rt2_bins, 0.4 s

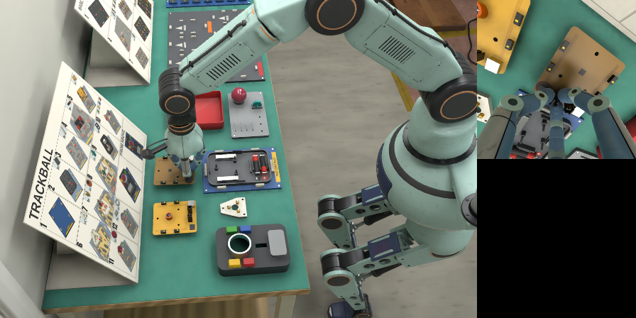R 536 86 40, -2 0 -100, 13 -99 0, 6, tips 0 -11 147, 9 5 146, -10 6 146. Base. Camera 385 809 972, 3 -63 -78, -100 -5 1

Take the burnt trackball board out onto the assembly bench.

0 128 128 115 128 128 128 255 128 122 131 134 132 131 122 132 131 128 128 128
